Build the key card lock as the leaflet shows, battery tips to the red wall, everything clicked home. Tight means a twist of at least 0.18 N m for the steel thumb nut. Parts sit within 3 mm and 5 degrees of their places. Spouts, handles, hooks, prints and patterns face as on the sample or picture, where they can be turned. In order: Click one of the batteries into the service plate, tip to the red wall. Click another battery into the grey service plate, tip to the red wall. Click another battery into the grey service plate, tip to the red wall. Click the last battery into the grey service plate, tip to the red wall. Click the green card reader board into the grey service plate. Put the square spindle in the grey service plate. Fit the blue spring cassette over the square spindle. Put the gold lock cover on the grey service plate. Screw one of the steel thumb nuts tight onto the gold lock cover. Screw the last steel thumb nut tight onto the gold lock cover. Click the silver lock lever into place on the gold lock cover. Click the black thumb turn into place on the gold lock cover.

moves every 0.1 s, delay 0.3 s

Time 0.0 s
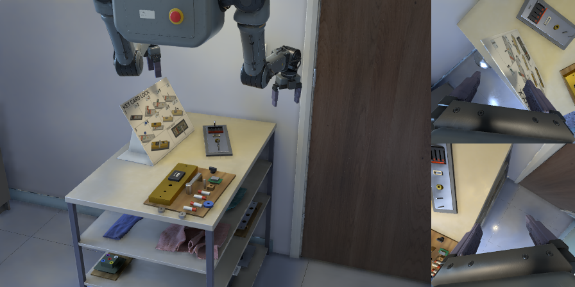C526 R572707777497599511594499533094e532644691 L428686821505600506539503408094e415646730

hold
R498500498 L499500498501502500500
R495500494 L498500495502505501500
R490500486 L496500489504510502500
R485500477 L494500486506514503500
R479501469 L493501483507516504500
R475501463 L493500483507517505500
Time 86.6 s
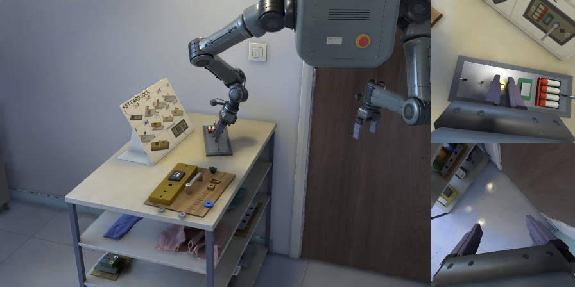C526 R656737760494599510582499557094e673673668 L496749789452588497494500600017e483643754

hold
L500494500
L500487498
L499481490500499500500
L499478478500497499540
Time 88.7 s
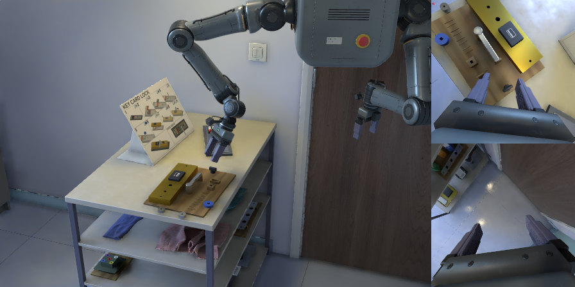C526 R656737760494599510582499557094e673673668 L491739710457588481459500591057e465620728

L497501446500493500500
L498502446500493500500
L497506447500493501500e504516490
L498510450500493501500e506522490
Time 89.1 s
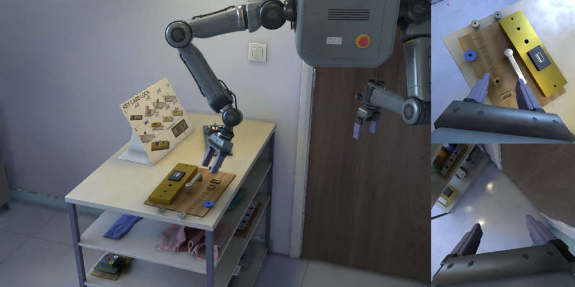C526 R656737760494599510582499557094e673673668 L489739682459588475448500586057e464618722

L499518460500494501500
L499522468500496500500
L499520483500498500500
L499515494
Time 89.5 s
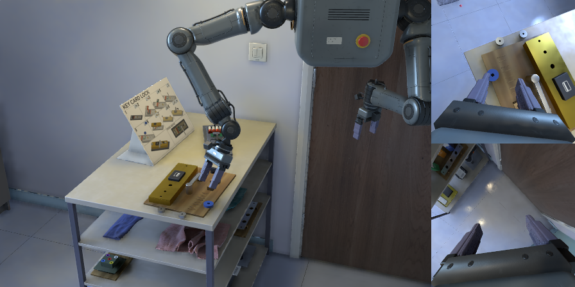C526 R656737760494599510582499557094e673672668 L487742663460587471441500581057e466624719

L500509500
L501505501
L500502500
hold
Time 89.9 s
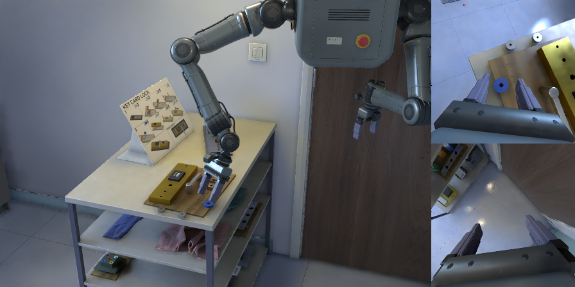C526 R656737760494599510582499557094e673673668 L487750656461587470439499579057e469632715

hold
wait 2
L500503500500499500500
L500506500
L500509500499499500500
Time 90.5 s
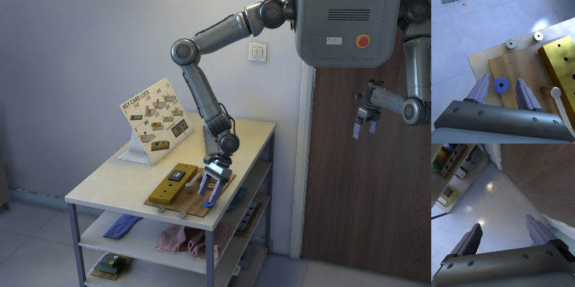C526 R656737760494599510582499557094e673673668 L487751656461587470439500579057e470633715

L500512500
L500511501
L500507500
L500504500
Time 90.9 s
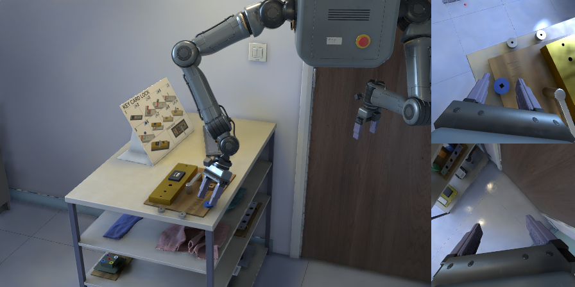C526 R656737760494599510582499557094e673673668 L487754656461587469438500578057e470635714

hold
hold
L500500500500500500476
hold
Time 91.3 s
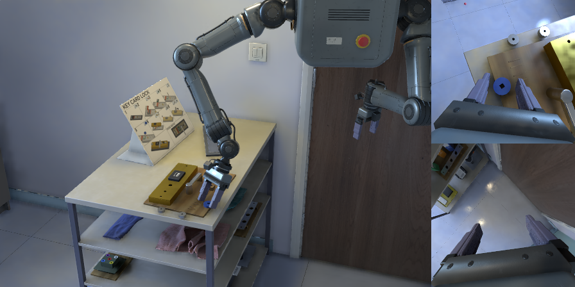C526 R656737760494599510582499557094e673673668 L487757656461587469438500578057e472637714

hold
hold
hold
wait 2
L500499500500500500495
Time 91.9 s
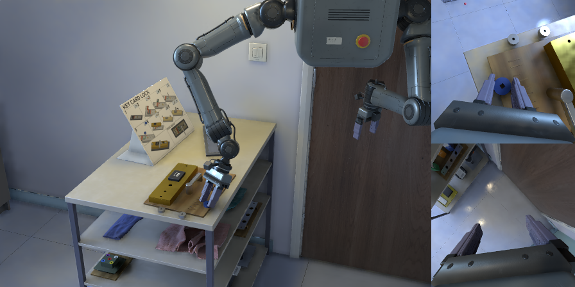C526 R656737760494599510582499557094e673673668 L487757656461587469438500578036e472637714

hold
L500500500
hold
L500499500
L500495500
L500489500
L500478503500501500500
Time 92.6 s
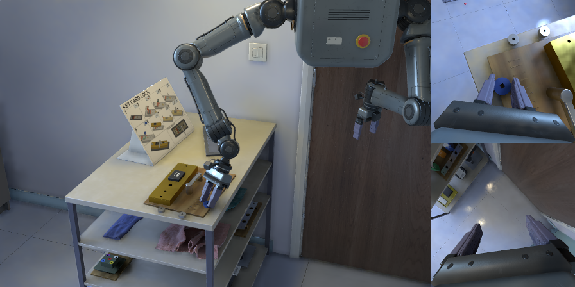C526 R656737760494599510582499557094e673673668 L487757656461587469438500578036e472637714

L500469509500503499500
L500466521501506498500
L501468533501509497500
L503476543501512496500
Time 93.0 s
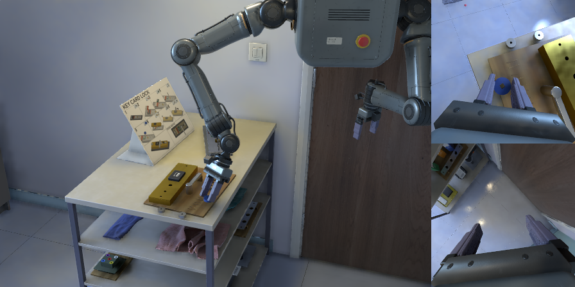C526 R656737760494599510582499557094e673673668 L487747658461587469439501579036e468630716

L503486548502514496500
L503494551502515497500
L503498553501516497500
L504501553501516497500
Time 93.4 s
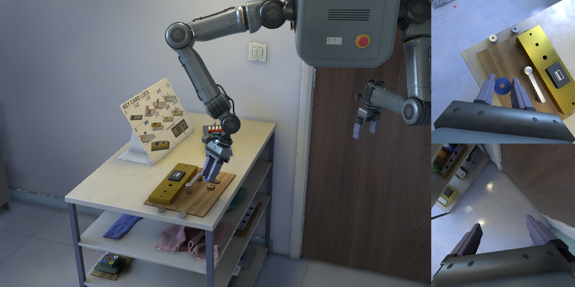C526 R656737760494599510582499557094e673673668 L488737673461589476451502587036e465619720

L503501553502516498500
L503501553502516498500
L503500553501516498500
L504500553501515499500
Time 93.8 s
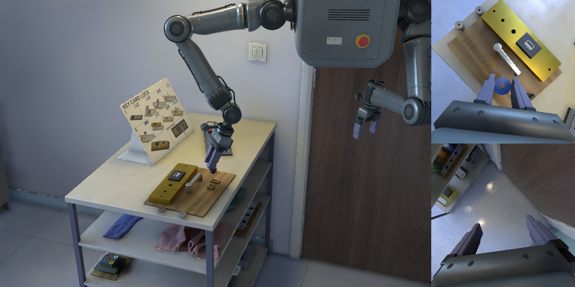C526 R656737760494599510582499557094e673673668 L490736699461591489477502597036e463612724

L503500553502515500500
L503500552502516500500
L503500552501516500500
L504501553501516501500
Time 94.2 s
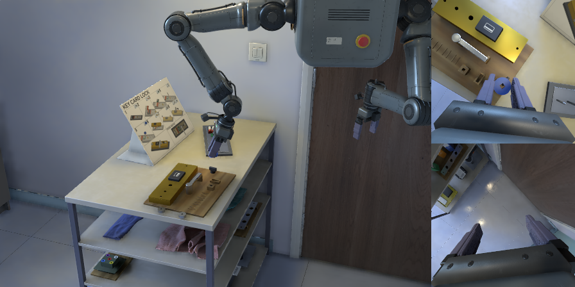C526 R656737760494599510582499557094e673673668 L492736720461592499498500600036e463610726

L504500553501516502500
L504500553502515502500
L503500553502515502500
L503500552501516503500
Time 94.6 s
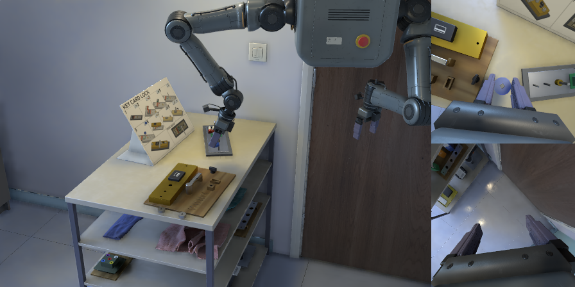C526 R656737760494599510582499557094e673673668 L493736743461592510523499597036e464612729

L504500553501516503500e504511513
L504502553502515503500
L503503551502514504500
L503507542501512504500
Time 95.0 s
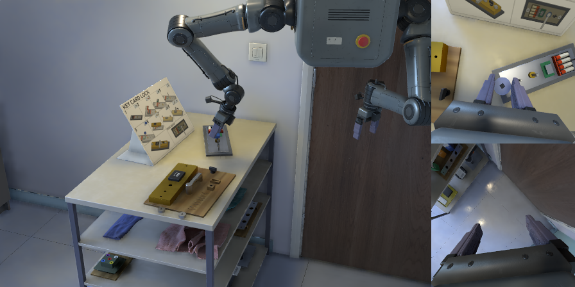C526 R656737760494599510582499557094e673673668 L495736766462590521546499589036e465616732

L503510533501510503500
L502511520501506502500
L500510508501503501500
L499507502
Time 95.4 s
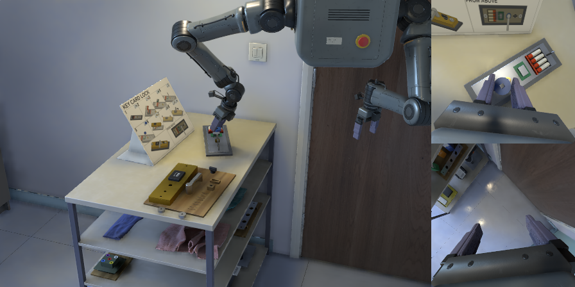C526 R656737760494599510582499557094e673673668 L497739787462587530563500578036e468623738

L500504500
L500502500
L500501499
hold
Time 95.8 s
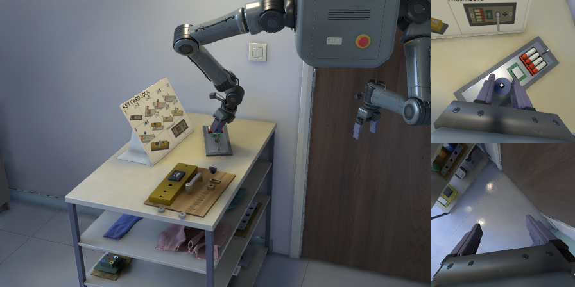C526 R656737760494599510582499557094e673673668 L497743791462586533566500575036e469627740

hold
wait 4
L500501501499500500500
L500503501
L500504501
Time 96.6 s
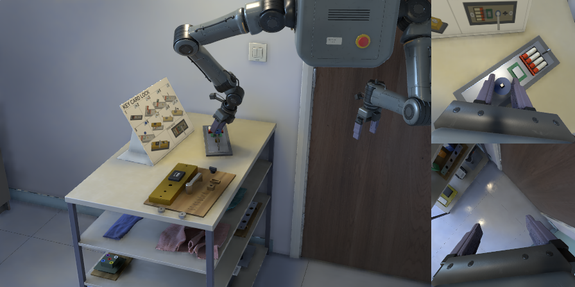C526 R656737760494599510582499557094e673673668 L497743791462587533566500575036e469627740

L500505500
L500506500
L500506500
L500505500
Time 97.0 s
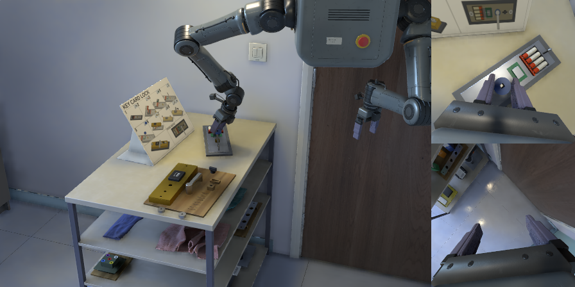C526 R656737760494599510582499557094e673673668 L497744791462587532566501575036e470628740

L500505500
L500505500
L500505500
L500506500
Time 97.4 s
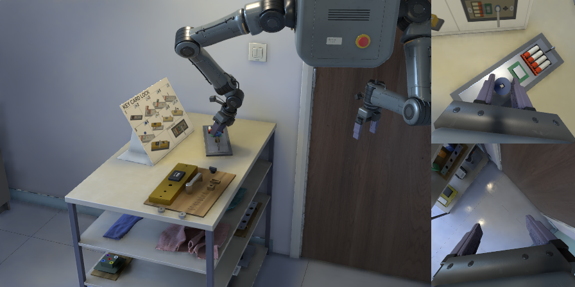C526 R656737760494599510582499557094e673673668 L497746791462587532566501575036e471629741

L500506500
L500505500
L500505500
L500505500
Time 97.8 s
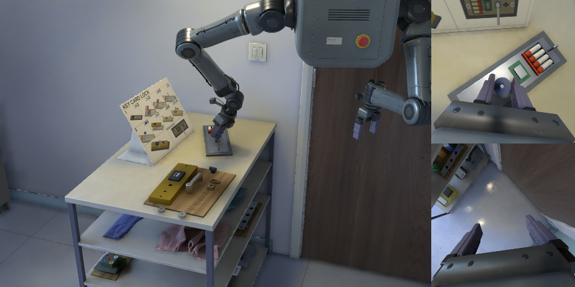C526 R656737760494599510582499557094e673673668 L497749791462587532566501575036e471631741

L501505499
L500504500
hold
hold
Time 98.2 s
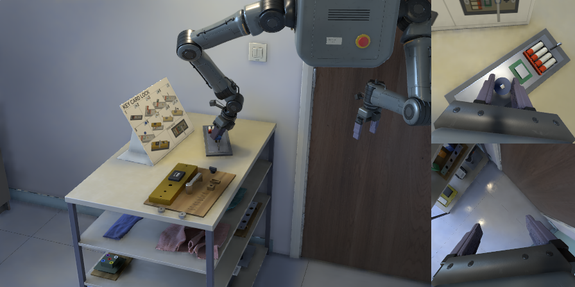C526 R656737760494599510582499557094e673673668 L497751791462587532566501575036e472633741

L500500500
hold
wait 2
L500500500500500500510
L500500500500500500508
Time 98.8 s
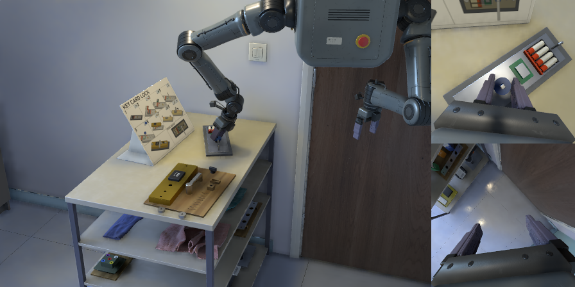C526 R656737760494599510582499557094e673673668 L497752791462587532566501575036e472633742

hold
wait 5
L500495500
L499489499
L497481495500499500500
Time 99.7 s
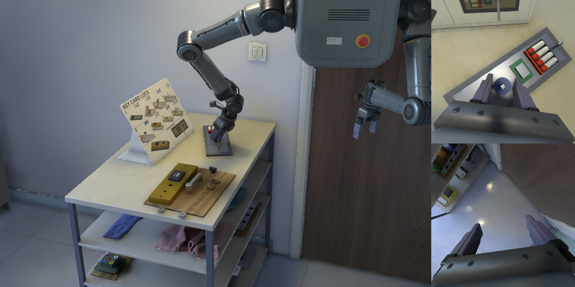C526 R656737760494599510582499557094e673673668 L497752791462587532566501575044e472633742

L494474488500498500540
L489475475500497500540
L483481463500496500540
L481488456499495500535
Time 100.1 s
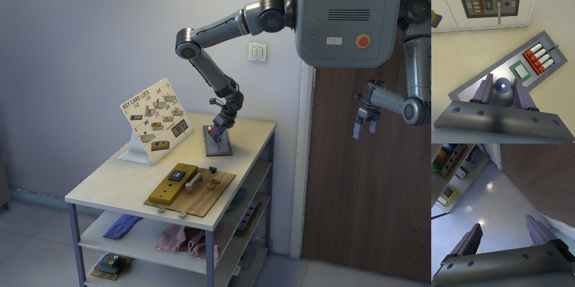C526 R656737761494599510582499557094e673673668 L496746789462587532565500576044e469627739

L480494455499494500500
L480498455500494500500
L480499454501495500500
L480500453500495500500
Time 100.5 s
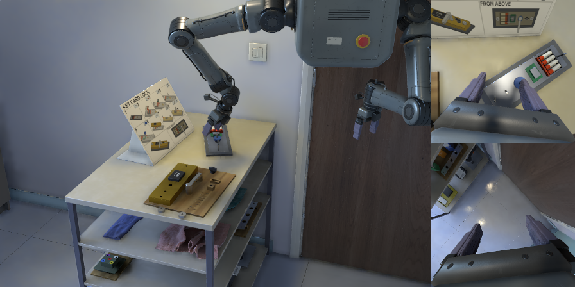C526 R656737760494599510582499557094e673673668 L490739775460587529561501579080e465617734

L479500454500494500500
L479500455500494500500
L480500454500495500500
L480500454501495500500
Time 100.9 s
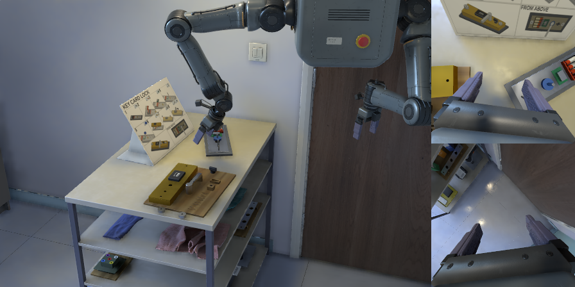C526 R656737760494599510582499557094e673673668 L481738755458587526554501584086e463610729

L480500454501495501500
L480500454500495501500
L480501454500494500500
L480503455501494500500
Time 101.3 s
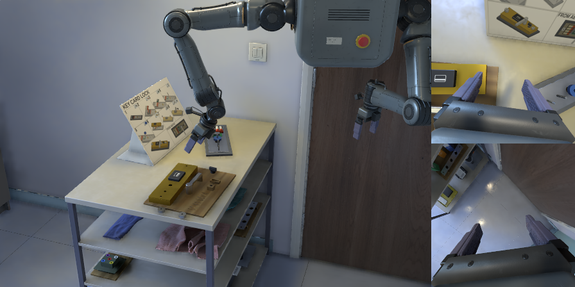C526 R656737760494599510582499557094e673673668 L471738735456587523546500589086e463608726

L481505456500495501500
L483508462500496501500
L487511470500496500500
L492511482
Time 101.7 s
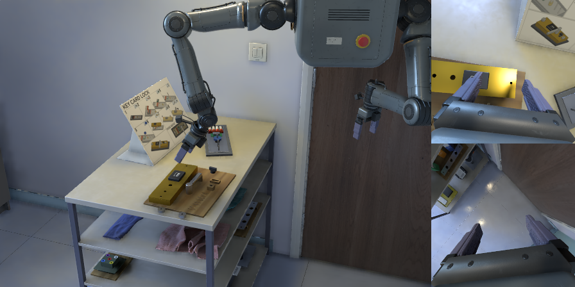C526 R656737760494599510582499557094e673673668 L462738714454587520539500592086e463610723

L497510492500499501500
L499507498
L500504500
L500502500
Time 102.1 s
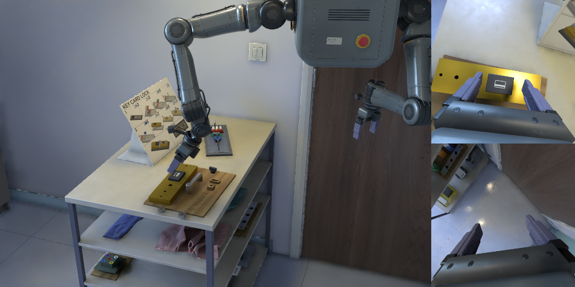C526 R656737760494599510582499557094e673673668 L456743701453586517534500594086e464616721

hold
hold
hold
hold
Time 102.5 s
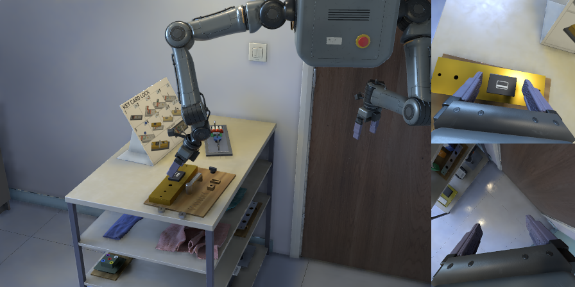C526 R656737760494599510582499557094e673673668 L456745700452586517533500594086e465619720

L500503501
L500506501
L500509501
L500511500
L501511500
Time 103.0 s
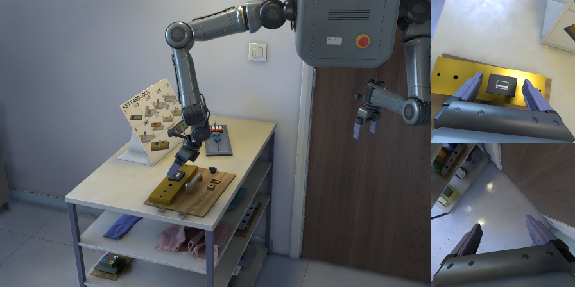C526 R656737760494599510582499557094e673673668 L456746701452586517533500594086e465620720

L501508500
hold
hold
L500500499500500500469
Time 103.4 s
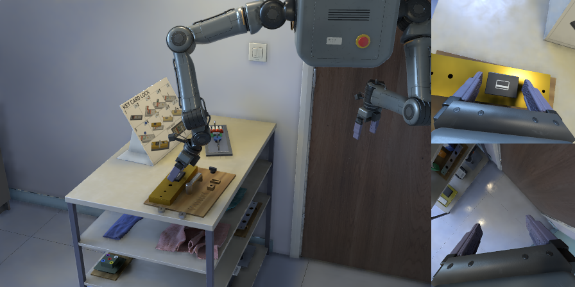C526 R656737760494599510582499557094e673673668 L456750701452586517533500594086e466623720

hold
L500500500
hold
hold
hold
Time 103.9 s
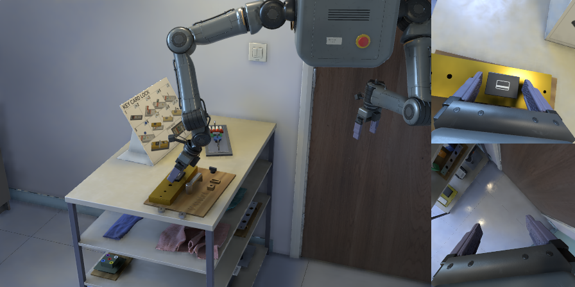C526 R656737760494599510582499557094e673673668 L456751700452586517533500594086e466623720

hold
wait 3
L500494500
L501487501
L501475505
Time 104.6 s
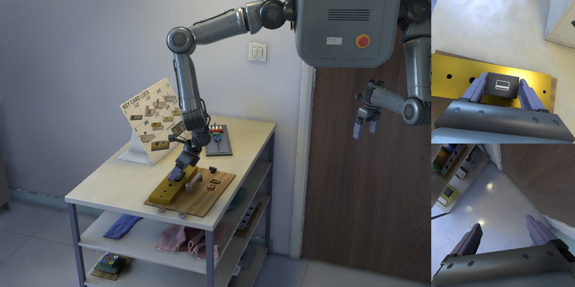C526 R656737760494599510582499557094e673673668 L456751701452586517533500594067e466623720

L503466513500499500500
L508466526500497500500
L513472538500496499500
L517482546500495499500
